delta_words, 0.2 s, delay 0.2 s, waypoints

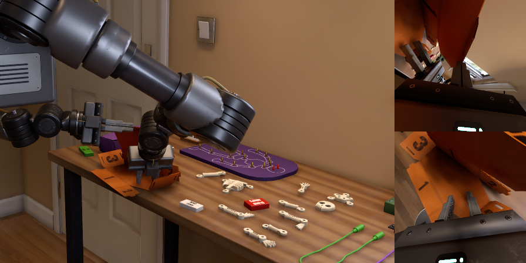R -118 511 1352, -14 80 59, 97 0 24, 30. L -170 386 1399, 99 9 12, 4 -91 41, 1. Base. Camera 1328, 1 27 96, 100 -3 0

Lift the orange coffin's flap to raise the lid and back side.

R right 3 down 8 near 4 tipnear 1 L left 10 down 12 near 22 tipaway 5 cw 1 tipright 4 B500500500
